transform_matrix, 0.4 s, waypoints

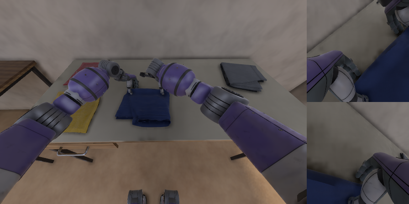R 639 -71 799, -16 -15 -98, 90 -43 -8, 48, tips 14 16 124, 21 79 125, 4 78 125, -13 79 122. L 644 126 799, -12 -9 -99, -92 38 8, 49, tips 15 -15 124, 21 -79 125, 4 -79 125, -13 -79 122. Base. Head 0 52. Camera 174 0 1264, 62 0 -78, 0 -100 0
right matrix: 0.412 0.897 -0.157 0.639 0.888 -0.434 -0.152 -0.071 -0.205 -0.077 -0.976 0.799; gripper: 0.048; thumb: 0.014 0.016 0.124; index: 0.021 0.079 0.125; middle: 0.004 0.078 0.125; ring: -0.013 0.079 0.122
left matrix: -0.372 -0.920 -0.123 0.644 -0.919 0.384 -0.094 0.126 0.133 0.078 -0.988 0.799; gripper: 0.049; thumb: 0.015 -0.015 0.124; index: 0.021 -0.079 0.125; middle: 0.004 -0.079 0.125; ring: -0.013 -0.079 0.122
base: 0.000 0.000 0.000
head: 0.001 0.901

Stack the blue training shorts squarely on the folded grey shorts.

right matrix: 0.412 0.897 -0.159 0.639 0.887 -0.435 -0.154 -0.072 -0.207 -0.077 -0.975 0.796; gripper: 0.039; thumb: 0.015 0.021 0.124; index: 0.021 0.075 0.125; middle: 0.004 0.074 0.125; ring: -0.013 0.074 0.122
left matrix: -0.373 -0.920 -0.123 0.644 -0.918 0.385 -0.093 0.125 0.133 0.079 -0.988 0.797; gripper: 0.039; thumb: 0.015 -0.020 0.124; index: 0.021 -0.074 0.125; middle: 0.004 -0.073 0.125; ring: -0.013 -0.074 0.122
